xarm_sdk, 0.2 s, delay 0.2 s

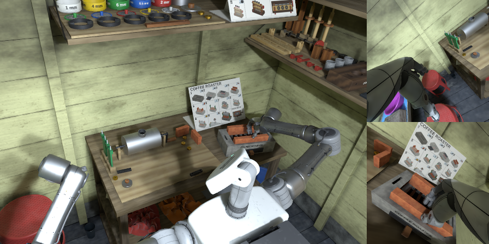R 627 -613 140, 2 2 -100, 98 -19 1, 25, tips 15 30 134, 25 72 135, 8 72 136, -11 46 60. L 483 468 322, 0 0 -100, -100 0 0, 104, tips 9 10 133, 25 -112 135, 7 -113 135, -11 -113 131. Base. Camera -382 492 1202, 70 -43 -58, -48 -88 7
right.set_servo_cartesian([626.9, -613.3, 140.4, 179.3, -1.1, 78.9])
right.set_gripper_position(207)
right.move_thumb(15.2, 30.3, 134.3)
right.move_index(25.2, 71.7, 135.4)
right.move_middle(7.8, 71.7, 135.8)
right.move_ring(-10.9, 46.3, 60.3)
left.set_servo_cartesian([483.5, 468.5, 321.8, 179.9, 0.0, -90.0])
left.set_gripper_position(850)
left.move_thumb(8.8, 9.9, 133.1)
left.move_index(24.9, -112.5, 134.8)
left.move_middle(6.5, -112.5, 135.3)
left.move_ring(-11.3, -113.2, 131.3)
base.move(0.0, 0.0, 0.0)

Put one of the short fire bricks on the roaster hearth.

right.set_servo_cartesian([629.7, -541.0, 154.3, 179.6, -0.9, 108.1])
right.set_gripper_position(299)
right.move_thumb(14.3, 24.8, 134.3)
right.move_index(25.2, 76.7, 135.4)
right.move_middle(6.8, 77.7, 135.8)
right.move_ring(-10.8, 43.3, 70.3)
left.set_servo_cartesian([483.5, 469.1, 321.5, 179.9, -0.1, -90.0])
base.move(-0.1, 0.0, 0.0)
